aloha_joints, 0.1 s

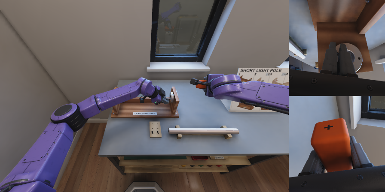R joints 163 57 24 127 -102 -70 -172, 559 -324 267, 79 -26 -55, 57 0 82, 46. L joints 81 14 96 77 77 58 128, 574 -136 118, 18 -67 -72, 97 1 24, 8. Torso joints 687. Base. Head 0 45. Camera 132 -1 605, 71 0 -71, 0 -100 0
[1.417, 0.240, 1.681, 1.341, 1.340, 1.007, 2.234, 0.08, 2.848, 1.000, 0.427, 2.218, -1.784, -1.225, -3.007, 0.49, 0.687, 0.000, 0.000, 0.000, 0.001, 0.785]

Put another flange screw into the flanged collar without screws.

[1.421, 0.229, 1.678, 1.332, 1.337, 1.011, 2.238, 0.00, 2.850, 0.999, 0.428, 2.219, -1.782, -1.228, -3.007, 0.39, 0.687, 0.000, 0.000, 0.000, 0.000, 0.785]
